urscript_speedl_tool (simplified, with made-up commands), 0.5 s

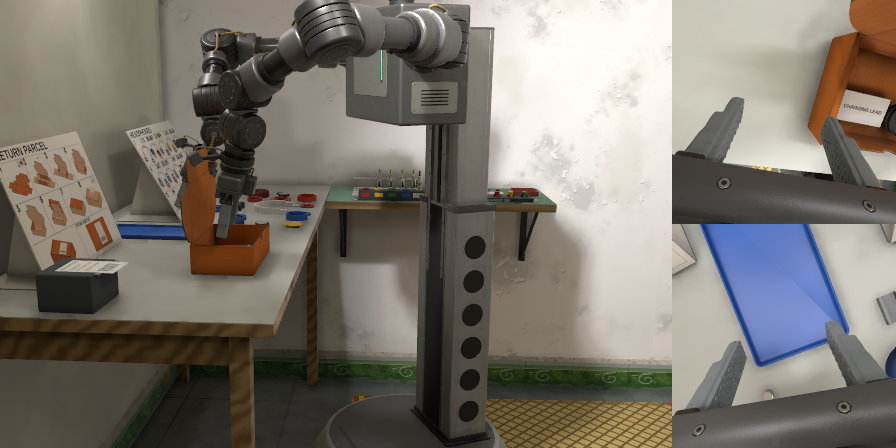R -400 363 1907, -41 91 7, 26 4 97, 73. L -225 328 1457, -20 97 12, 6 -11 99, 70. Base. Camera 459, 0 22 98, 100 0 0

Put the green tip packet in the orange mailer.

right: speedl(in_tool([0.231, -0.049, 0.159, 0.11, 0.09, -0.38]), a=5)
right: rq_move(86)
left: speedl(in_tool([0.000, 0.000, 0.000, 0.00, 0.00, 0.00]), a=5)
left: rq_move(92)
set_base([0.000, 0.000, 0.000])
